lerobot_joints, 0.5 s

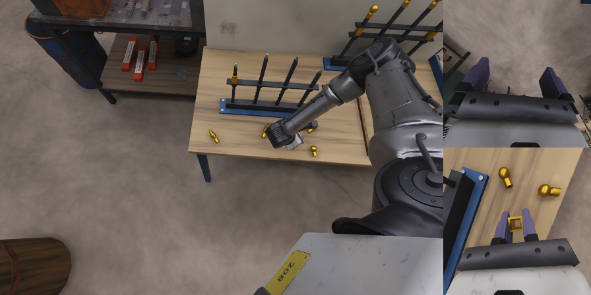R joints 55 63 -122 103 43 -83 -1, 233 -510 70, -25 -66 -71, -93 35 0, 21. L joints -23 59 18 126 62 -100 23, 304 461 273, 0 0 -100, 0 -100 0, 94. Torso joints 507. Base. Head -45 69. Camera 200 -40 851, 26 -26 -93, -71 -71 0
{"right_j1.pos": 55.0, "right_j2.pos": 63.5, "right_j3.pos": -121.6, "right_j4.pos": 102.9, "right_j5.pos": 43.0, "right_j6.pos": -82.9, "right_j7.pos": -0.9, "right_grip.pos": 22, "left_j1.pos": -23.3, "left_j2.pos": 59.3, "left_j3.pos": 17.7, "left_j4.pos": 126.2, "left_j5.pos": 62.3, "left_j6.pos": -99.6, "left_j7.pos": 22.9, "left_grip.pos": 100, "t1.pos": 507.4, "forward.pos": 0.0, "left.pos": 0.0, "turn_left.pos": 0.0, "pan.pos": -44.9, "tilt.pos": 68.5}

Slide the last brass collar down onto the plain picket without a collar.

{"right_j1.pos": 58.7, "right_j2.pos": 68.5, "right_j3.pos": -118.9, "right_j4.pos": 109.6, "right_j5.pos": 47.0, "right_j6.pos": -89.5, "right_j7.pos": 1.0, "right_grip.pos": 0, "left_j1.pos": -23.2, "left_j2.pos": 59.3, "left_j3.pos": 17.6, "left_j4.pos": 126.2, "left_j5.pos": 62.3, "left_j6.pos": -99.6, "left_j7.pos": 22.9, "left_grip.pos": 100, "t1.pos": 507.4, "forward.pos": 0.0, "left.pos": 0.0, "turn_left.pos": 0.0, "pan.pos": -44.7, "tilt.pos": 68.5}
